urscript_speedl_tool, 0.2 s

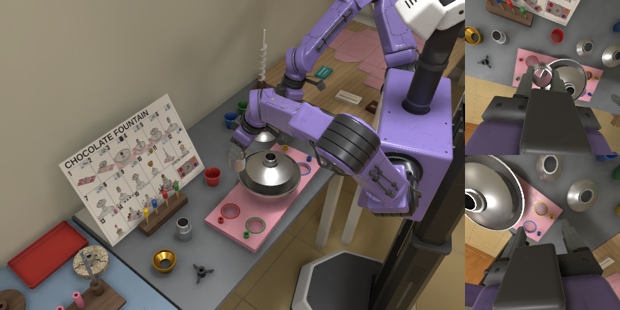R 168 903 1094, -15 99 -3, -17 1 99, 73. L 12 854 875, -30 94 18, 52 0 85, 37. Base. Camera 1116, 0 71 71, 100 0 0

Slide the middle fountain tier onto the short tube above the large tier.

speedl(in_tool([-0.012, 0.189, 0.158, -0.01, -0.15, 0.03]), a=5) # right
rq_move(57) # right
speedl(in_tool([-0.102, 0.211, -0.041, -0.03, 0.01, 0.11]), a=5) # left
rq_move(255) # left
set_base([0.000, 0.000, 0.00])
